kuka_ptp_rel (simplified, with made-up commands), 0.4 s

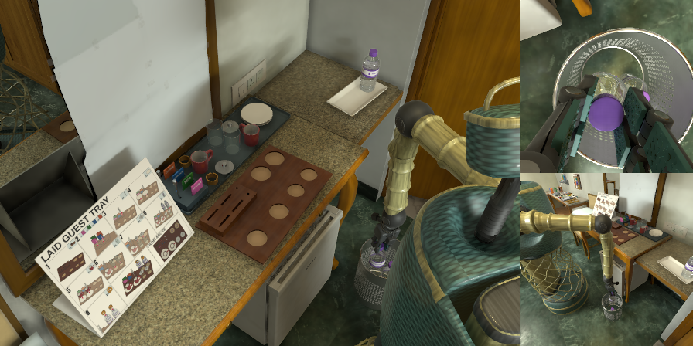R joints 88 -6 -4 92 -11 13 17, 616 -202 350, 13 0 -99, 0 -100 0, 29. Torso joints 569. Base. Camera -453 660 2178, 64 -21 -74, -31 -95 0

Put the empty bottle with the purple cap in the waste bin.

PTP_REL {A1 -9.91, A2 0.69, A3 -0.43, A4 -12.12, A5 0.41, A6 -2.30, A7 -0.45}
GRIP(25.1)
